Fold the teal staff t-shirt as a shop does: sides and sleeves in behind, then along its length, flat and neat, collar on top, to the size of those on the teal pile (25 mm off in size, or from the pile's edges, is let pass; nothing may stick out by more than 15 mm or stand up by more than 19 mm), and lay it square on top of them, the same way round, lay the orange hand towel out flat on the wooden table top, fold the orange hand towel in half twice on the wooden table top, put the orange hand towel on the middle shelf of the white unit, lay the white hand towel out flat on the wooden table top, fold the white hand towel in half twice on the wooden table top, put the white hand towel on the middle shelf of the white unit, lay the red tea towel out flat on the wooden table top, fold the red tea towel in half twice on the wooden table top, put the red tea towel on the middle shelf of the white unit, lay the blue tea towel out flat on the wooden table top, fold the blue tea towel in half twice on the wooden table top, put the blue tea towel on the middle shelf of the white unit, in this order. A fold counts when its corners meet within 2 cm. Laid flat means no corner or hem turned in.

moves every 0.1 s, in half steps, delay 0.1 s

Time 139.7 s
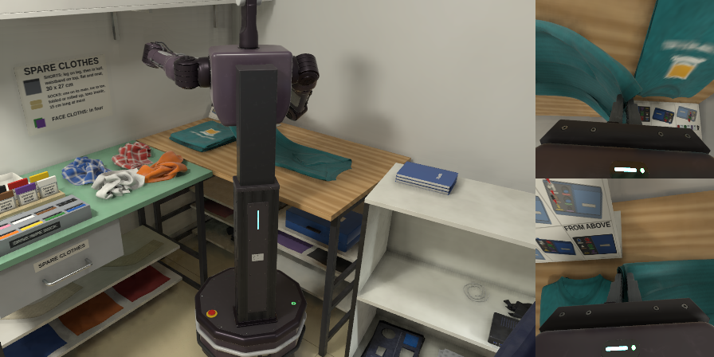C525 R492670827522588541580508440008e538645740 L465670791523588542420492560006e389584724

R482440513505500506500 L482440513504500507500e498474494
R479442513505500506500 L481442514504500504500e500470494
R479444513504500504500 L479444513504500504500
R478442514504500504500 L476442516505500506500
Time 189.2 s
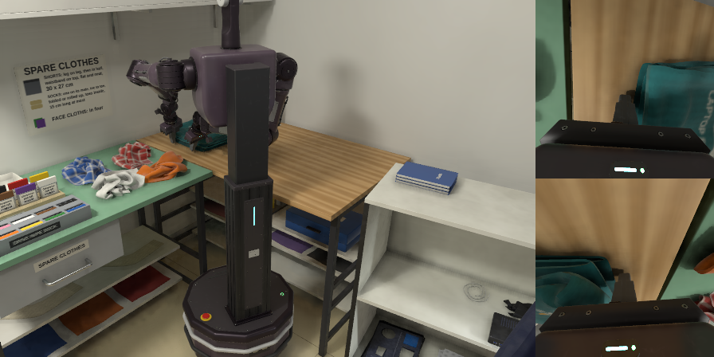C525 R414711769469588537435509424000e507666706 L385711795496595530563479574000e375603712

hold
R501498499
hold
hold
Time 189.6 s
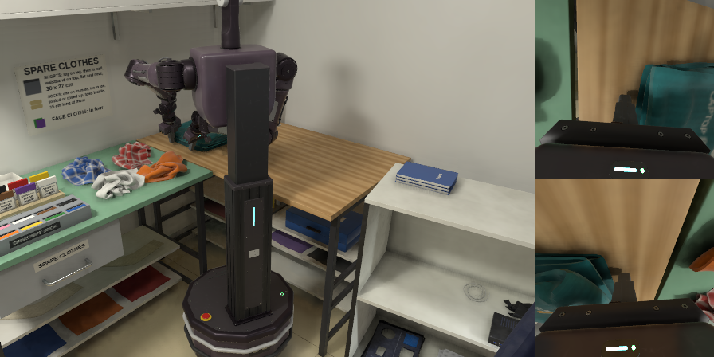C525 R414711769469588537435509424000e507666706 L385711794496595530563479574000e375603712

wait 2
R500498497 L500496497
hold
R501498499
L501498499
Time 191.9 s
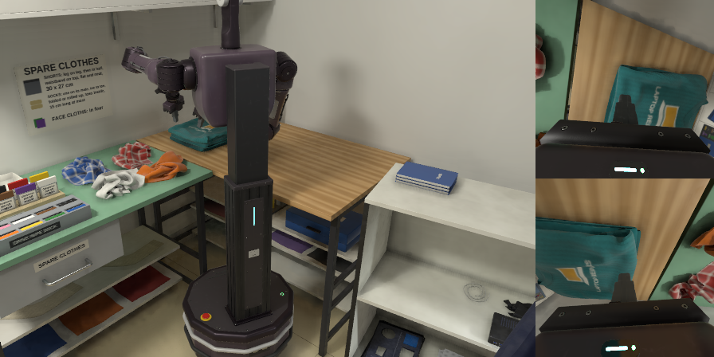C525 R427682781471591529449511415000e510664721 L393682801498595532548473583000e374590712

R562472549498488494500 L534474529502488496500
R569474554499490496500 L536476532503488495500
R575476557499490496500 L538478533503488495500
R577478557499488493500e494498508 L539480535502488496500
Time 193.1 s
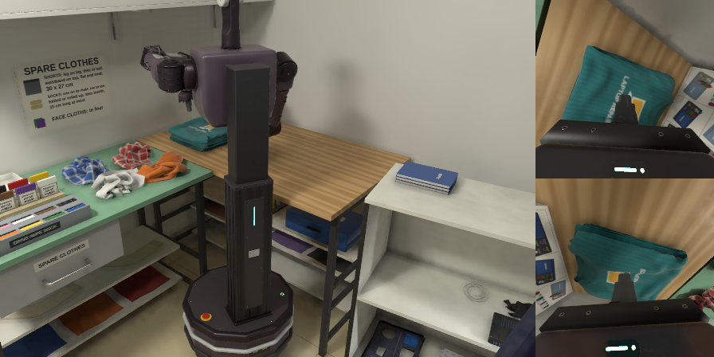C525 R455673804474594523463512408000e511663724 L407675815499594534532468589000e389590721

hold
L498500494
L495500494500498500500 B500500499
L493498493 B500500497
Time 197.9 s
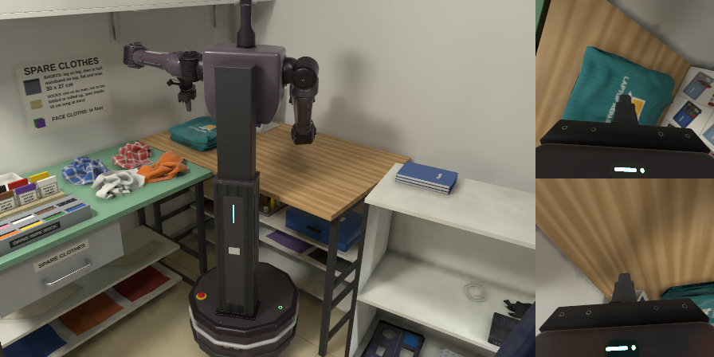C525 R551674797493594533416512448000e548663701 L406675815500594534532468589000e367590732

L462498475500492500500 B501499481
L462498475499492501500 B501499482
L463498477499492501500 B501499483
L466498477500494500500 B502499484
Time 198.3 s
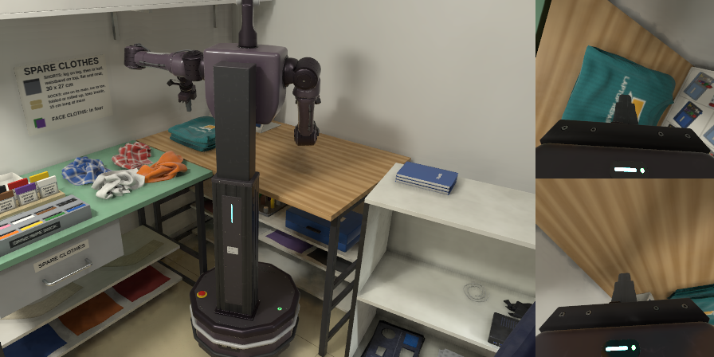C525 R558673793494594534413512453000e550663697 L406675815499594534532468589000e367592732

L467498478500494500500 B502499484
L470498481501494501500 B501498485
L473498481501496501500 B501499486
L474498480500496500500 B501499488
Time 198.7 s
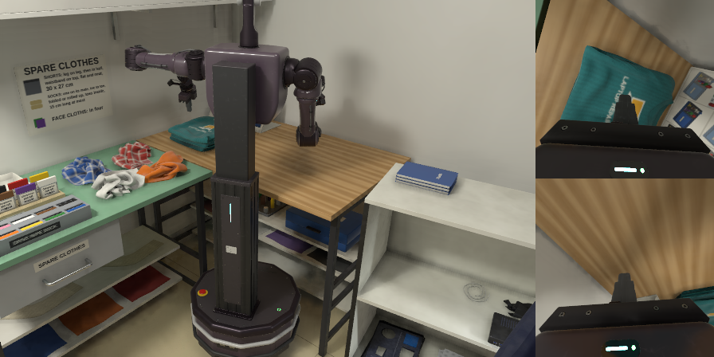C525 R564673791496594534411512456000e552663695 L407675816499594534533468589000e368593731

L477498483500494500500 B501499489
L478498485 B500499490
L481498488500496500500 B500500490
L484498488 B501499491
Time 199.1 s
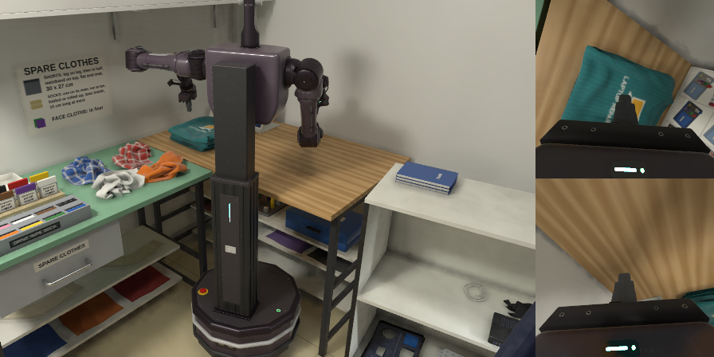C525 R568673788497594534410512459000e553663693 L407675816499594534532468589000e369594730

L485498489500498500500 B501499493
L489498491500498500500 B500500495
L492498491500498500500 B500500495
L492498491500498500500 B500500496
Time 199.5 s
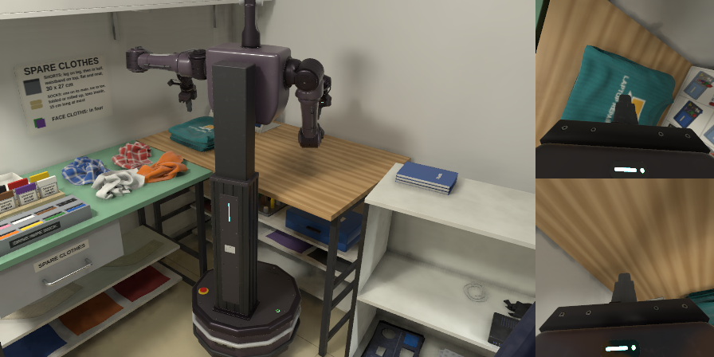C525 R571673786498594534409512461000e554663692 L407675816499594534533468589000e369594730

L496496496
L499496499 B500500499
L500498497
hold
hold
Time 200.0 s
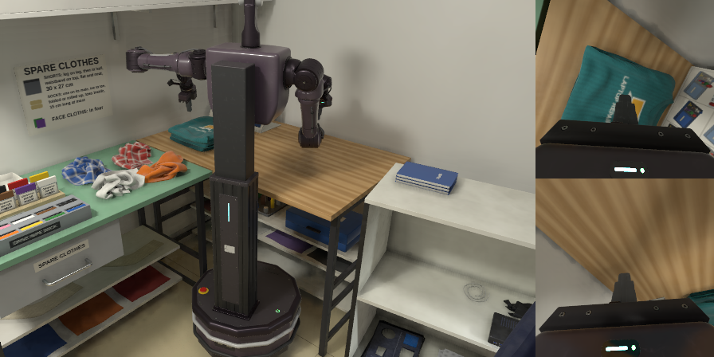C525 R571673786498594534409512461000e554663692 L407675816499594534533468589000e369594730

hold
L501500510499502499500
L503502524497506500500
L505504541496510498500
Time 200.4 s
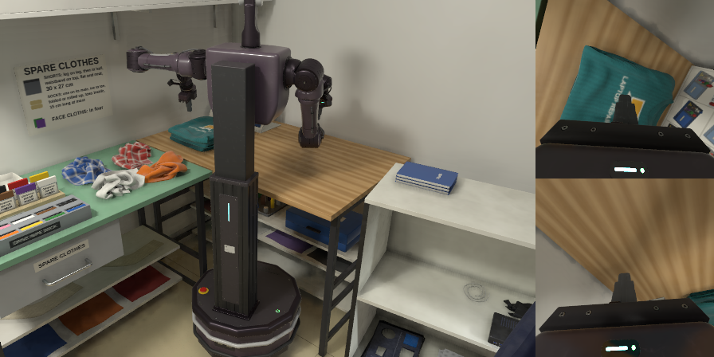C525 R571673786498594534409512461000e554663692 L407676820501595532535470588000e370594733

L507506553495512497500
L505506557493512498500
L504506555493512498500
L505504554495512497500
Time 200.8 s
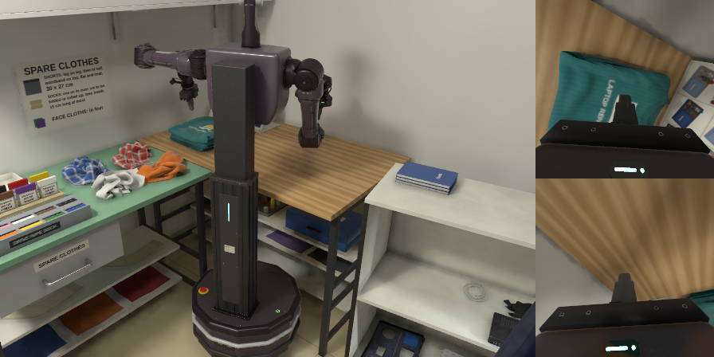C525 R571673786498594534409512461000e554663692 L408677831505596527542473587000e377592745

L505506554495512497500
L505506557495512497500
L505506557493512498500
L504506555493512498500
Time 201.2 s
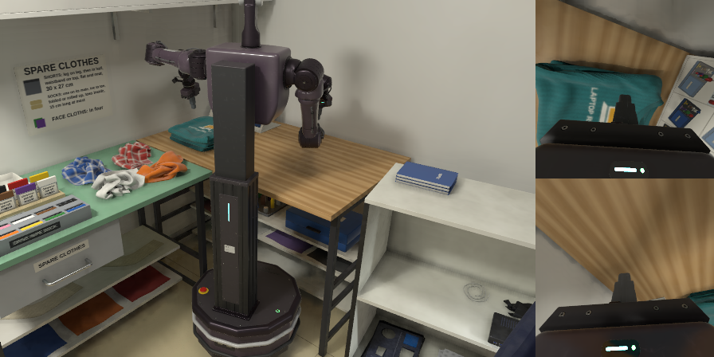C525 R571673786498594534409512461000e554663691 L408679844510597521549477584000e387592759

L505506554495512497500
L503504543496510498500
L502500530497506500500
L501498513500504500500
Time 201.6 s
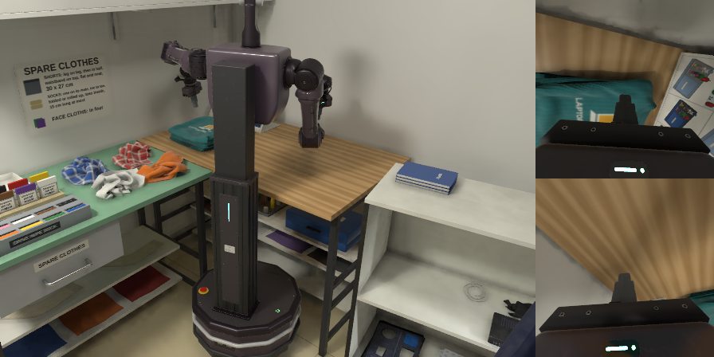C525 R571674786498594534409512461000e554663691 L409681855513598516556479581000e402593770

hold
hold
hold
hold
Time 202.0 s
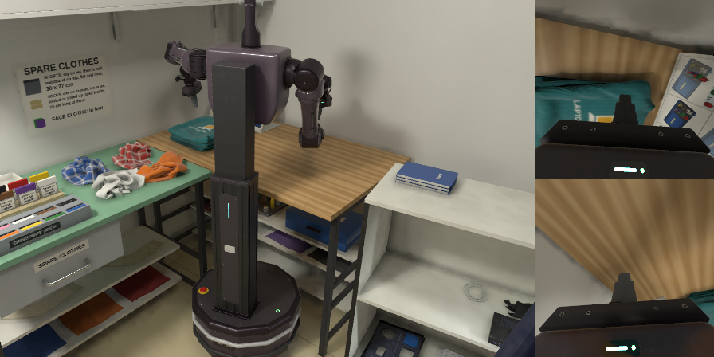C525 R571673786498594534409512461000e554663691 L409681855513598516556479580000e402593771

hold
L504496496
hold
L503496495
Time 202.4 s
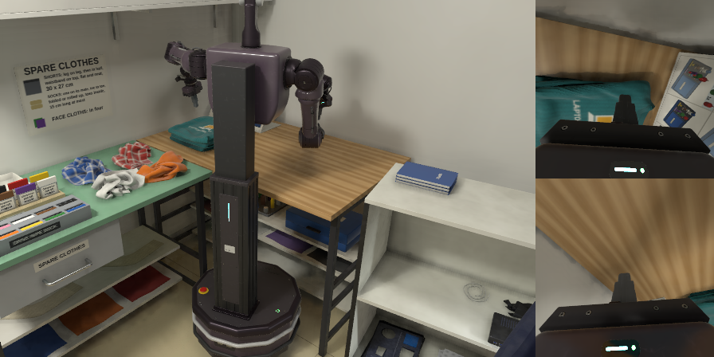C525 R571673786498594534409512461000e554663691 L409681855513598516556479580000e402593771

hold
hold
hold
L495506507502500506514
L490514519503498513539
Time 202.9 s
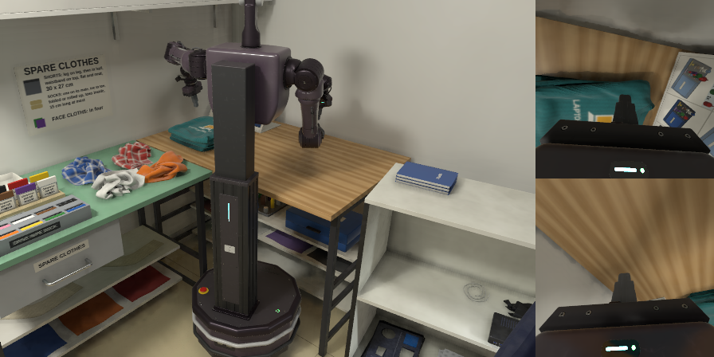C525 R571673786498594534409512461000e554663691 L409681856512598517556479580000e403593771

L488524532507498520500
L486532539513500526540
L488538532512500529540
L493540522511498528540
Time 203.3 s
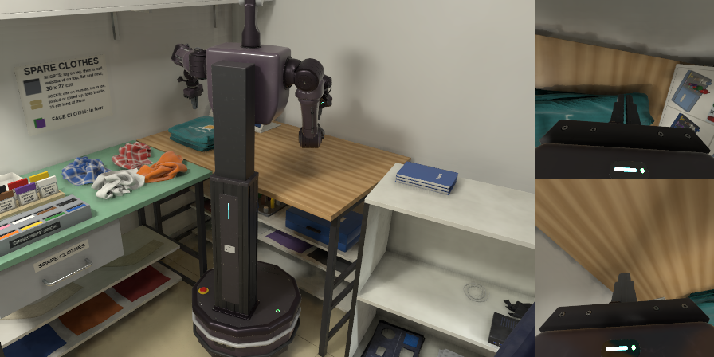C525 R572674786498594534409512461000e554663691 L406689864494597524559484579025e413598776

L498546513507498517540
L500552506504500507527e562552512
L501554501501500501500e572562506
L504546499e567564500
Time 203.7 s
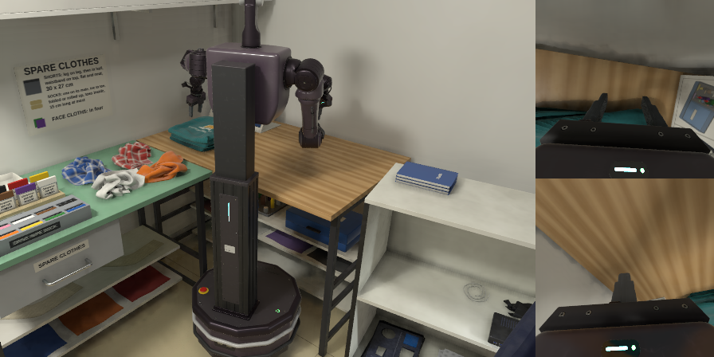C525 R571673786498594534409512461000e554663691 L405699867486596526559487579066e425608777

L513534491e530536498
L517524483
L514512477
L518500476
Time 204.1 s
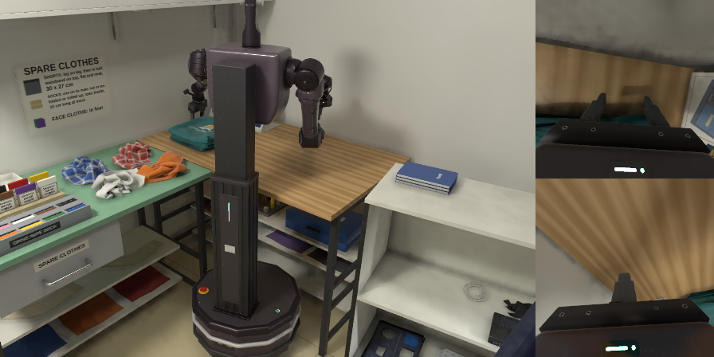C525 R571673786498594534409512461000e554663691 L408707866486595526559486579066e425611777

L518494478e473488497
L518496478e482496497
L518496481e487496498
L516494485
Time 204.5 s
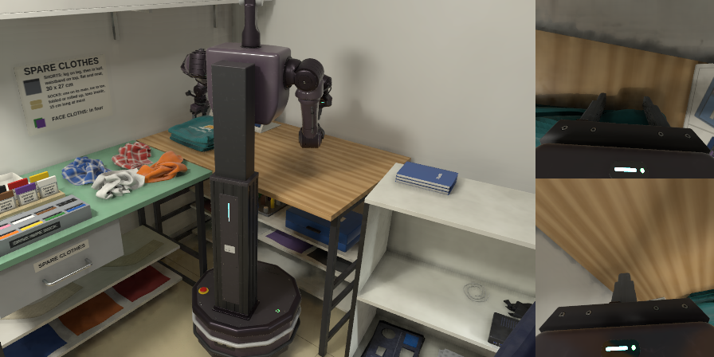C525 R571673786498594534409512461000e554663691 L412707863486595527559486579066e418607776

L511496485
L509498486
hold
L503498495
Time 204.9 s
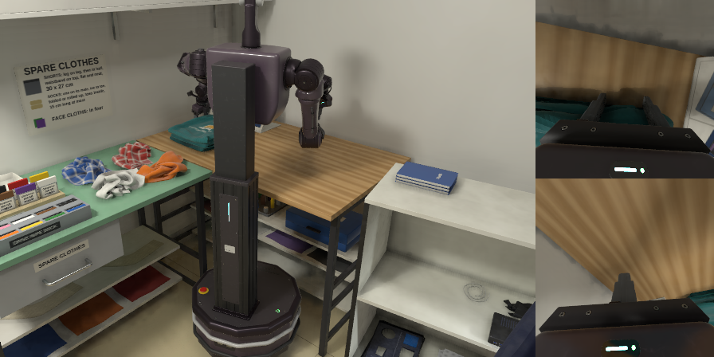C525 R571673786498594534409512461000e554663691 L414707861486595527559486579066e416606775

hold
hold
L497498500
L490496506
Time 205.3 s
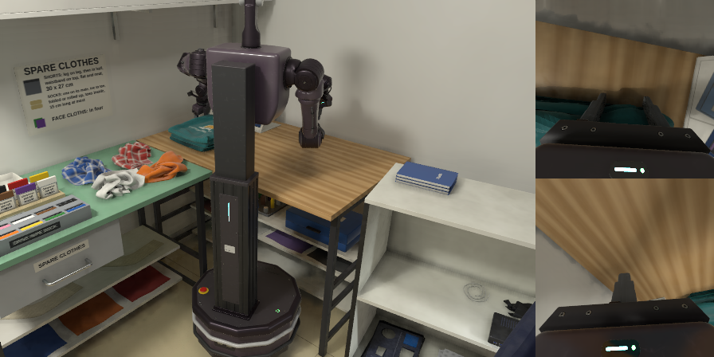C525 R571673786498594534409512461000e554663691 L414707861486595526559487579066e417607776

L484494509
L482488510501500501495
L484472506
L489456502500500500490
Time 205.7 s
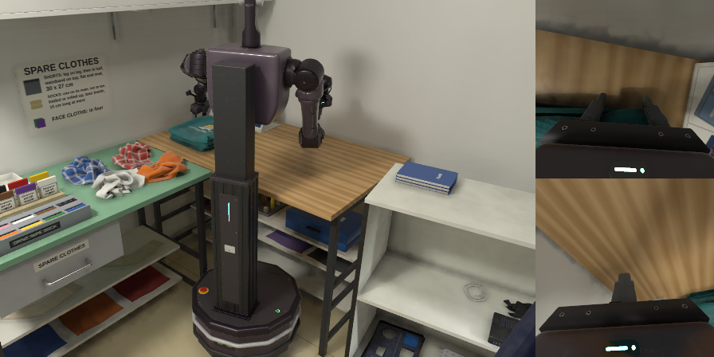C525 R571674786498594534409512461000e554663691 L410704865486595527560487579062e419607776

L492446497500500500496
L499442490501500499496
L508442479
L517444471500500500492
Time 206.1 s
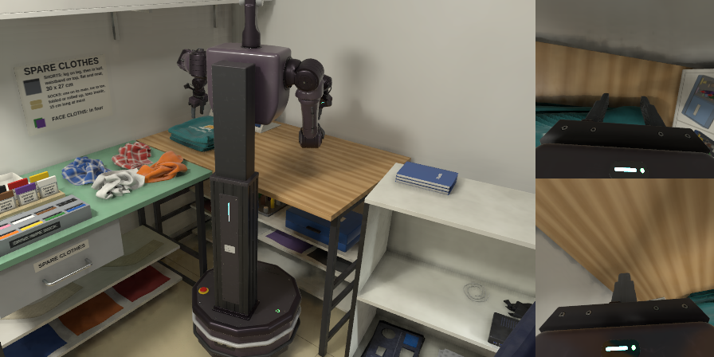C525 R571673786498594534409512461000e554663691 L409694864487595527559486579058e411599775

L520454471
L518468476
L511484485
L505494493
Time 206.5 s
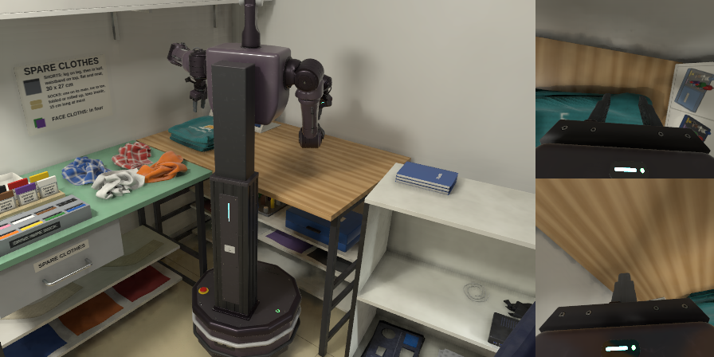C525 R571673786498594534409512461000e554663691 L413686859486595527560486579050e405594772

hold
hold
hold
hold
L502502485497500503500
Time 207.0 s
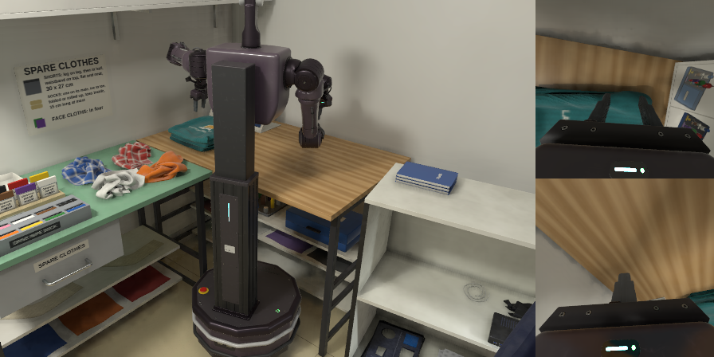C525 R571673786498594534409512461000e554663691 L413686859487595527560486579050e405594772

L505508472493500504500
L508516464488500505500
L508522461487500506500
L509526471488500505500
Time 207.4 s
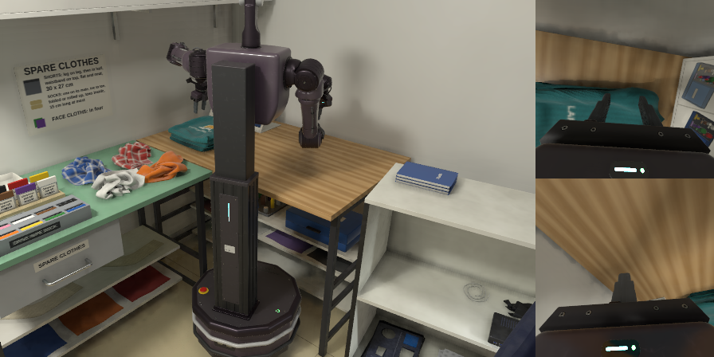C525 R571673786498594534409512461000e554663691 L414689853484597521560493580050e406595772

L507530483493500504500
L503532492
L502530496499500501500
L502528496
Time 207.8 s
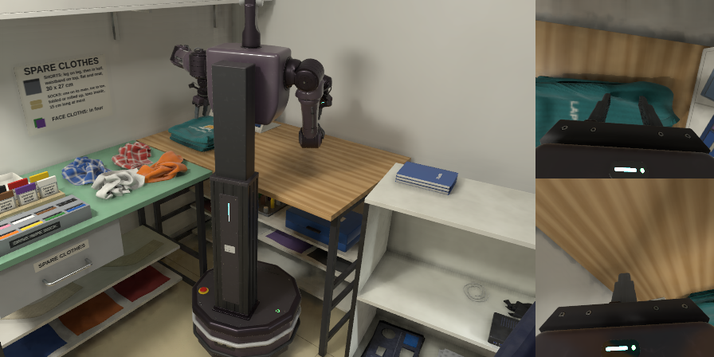C525 R571674786498594534409512461000e554663691 L415696851481597516560498580050e410599774

L503522495
L502518496
L501514499
L502512496
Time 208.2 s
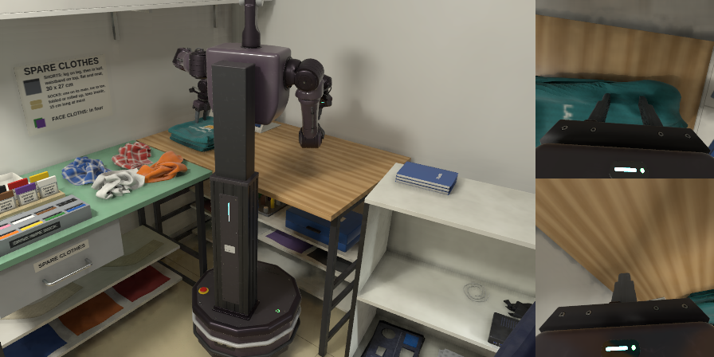C525 R571673786498594534409512461000e554663691 L415701851481597515560499580050e412601775

L502506496
L502504496500500500497
L502504496500500500490
L502504496500500500497
